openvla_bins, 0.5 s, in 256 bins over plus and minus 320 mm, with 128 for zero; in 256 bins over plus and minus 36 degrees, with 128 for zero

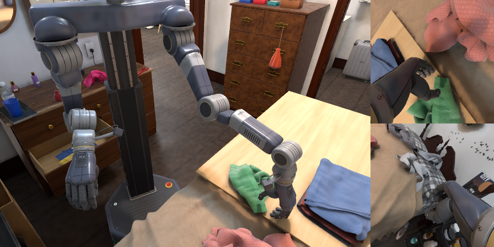R -271 221 692, 4 93 36, 16 35 -92, 39, tips 15 20 124, 22 74 126, 4 74 125, -13 75 122, -28 77 109. L 289 289 823, -33 51 80, -60 -76 24, 49, tips 15 -15 124, 21 -79 125, 4 -79 125, -12 -79 122, -27 -82 109. Base. Camera 1231, 0 -81 -58

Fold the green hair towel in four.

128 128 128 128 128 128 104 128 128 128 128 128 128 128 128 128 128 128 128 128 128 128 128 132 130 128 128 128 132 128 128 128 128 128 128 128 128 128 128 128 128 128 128 128 128 128 128
